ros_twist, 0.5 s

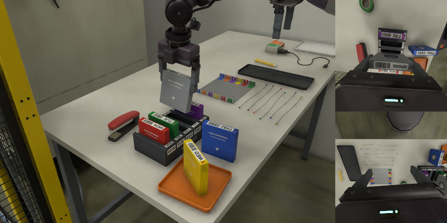R 454 -232 308, 0 0 -100, 0 100 0, 110. L 650 63 203, 6 -5 -100, -99 10 -6, 102. Camera 239 697 550, 50 -70 -51, -82 -56 -4

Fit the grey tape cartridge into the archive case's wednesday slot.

right_twist: {linear: {x: 0.000, y: 0.001, z: 0.000}, angular: {x: 0.00, y: 0.00, z: 0.00}}
right_gripper: {position: 0.110}
left_twist: {linear: {x: 0.006, y: 0.005, z: -0.084}, angular: {x: 0.00, y: 0.01, z: -0.01}}
left_gripper: {position: 0.092}
